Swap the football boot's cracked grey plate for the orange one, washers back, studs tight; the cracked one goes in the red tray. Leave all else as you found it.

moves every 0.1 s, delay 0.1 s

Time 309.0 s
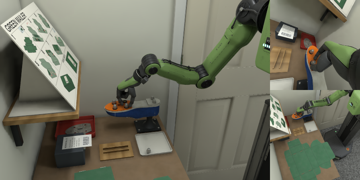C528 R485637478500600500405500530011t515528625i515566626m506543574r490540566e573614499

R501482499
R503485495500499500500
R506490489500496500500
R513495477500490499500
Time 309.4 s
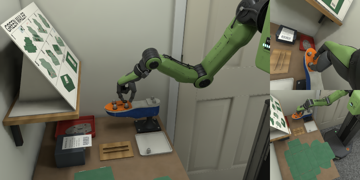C528 R486630477500600500405500531011t515528625i515566626m506543574r490540566e570613498

R518500467500485499500
R520502463500482500500
R521504462500481500500
R522508462500481500500
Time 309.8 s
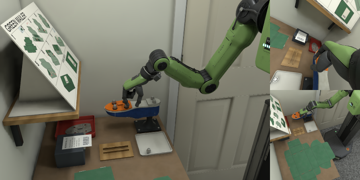C528 R493630464500600501400500508011t515528625i515566626m506543574r490540566e575616491

R522515463499482500500
R523527467499484500500
R522538472500486500500
R521545477500488500500
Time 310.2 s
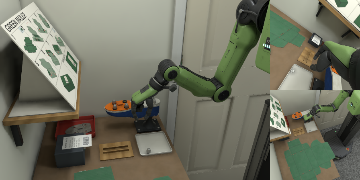C528 R503639449500600500401500483011t515528625i515566626m506543574r490540566e586621481

R518546481500490500500
R513544487500494500500
R507539493499497500500
R503529497
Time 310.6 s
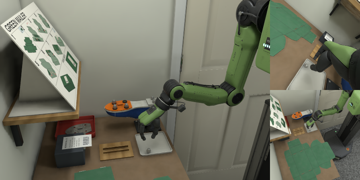C528 R509658443500600500404500471012t515528625i515566626m506543574r490540566e598623476

R501518499
R500508500500500500500
R500502500
hold
